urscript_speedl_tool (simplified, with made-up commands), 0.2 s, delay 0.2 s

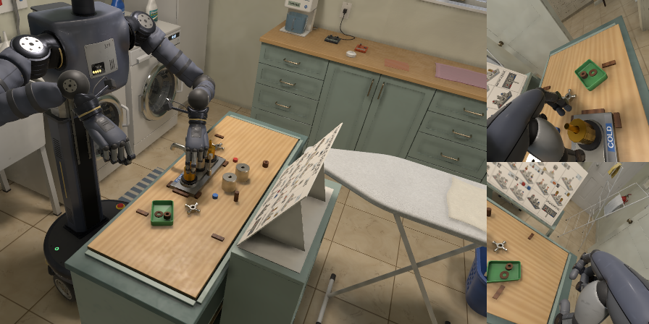R -261 651 849, 0 100 0, 88 0 -48, 21, tips 16 22 107, 17 71 108, 6 44 74, -10 40 66, -22 38 59. L -81 812 1093, 0 100 0, -8 0 100, 65, tips 14 -7 125, 23 -87 125, 6 -87 125, -10 -40 66, -21 -39 60. Base. Camera 1774, 7 58 81, 99 -12 0

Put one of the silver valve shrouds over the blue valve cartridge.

right: speedl(in_tool([0.000, 0.000, 0.000, 0.00, 0.00, 0.00]), a=5)
right: rq_move(200)
right: set_thumb([0.000, 0.000, 0.000])
right: set_index([0.000, 0.000, 0.000])
right: set_middle([0.000, 0.000, 0.000])
right: set_ring([0.000, 0.000, 0.000])
right: set_little([0.000, 0.000, 0.000])
left: speedl(in_tool([-0.209, -0.019, -0.041, 0.00, 0.00, -0.33]), a=5)
left: rq_move(80)
left: set_thumb([0.000, 0.000, 0.000])
left: set_index([0.000, 0.000, 0.000])
left: set_middle([0.000, 0.000, 0.000])
left: set_ring([0.000, 0.000, 0.000])
left: set_little([0.000, 0.000, 0.000])
set_base([0.000, 0.000, 0.00])
